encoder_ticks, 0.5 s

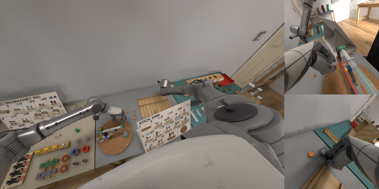R joints 38 49 -78 60 35 -64 129, 609 -561 16, 0 0 -100, 14 -99 0, 8, tips 16 36 134, 25 62 136, 6 60 135, -11 43 69. L joints 49 37 -73 108 88 -57 -24, 426 6 161, -31 5 -95, 14 99 0, 11, tips 16 -37 134, 24 -64 136, 7 -64 135, -11 -65 131. Torso joints 915. Base. Head -24 52. Camera 125 -32 827, 56 -25 -79, -41 -91 0
2480,2601,1156,2736,2451,1322,3513,8,16,36,134,25,62,136,6,60,135,-11,43,69,2601,2469,1220,3280,3045,1405,1773,11,16,-37,134,24,-64,136,7,-64,135,-11,-65,131,915,0,0,2048,1774,2640

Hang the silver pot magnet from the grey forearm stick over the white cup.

2483,2629,1168,2787,2452,1293,3515,0,16,48,130,24,54,132,6,53,133,-11,44,63,2601,2470,1220,3281,3045,1405,1773,11,17,-37,134,24,-64,136,7,-64,135,-11,-65,131,915,0,0,2048,1774,2640
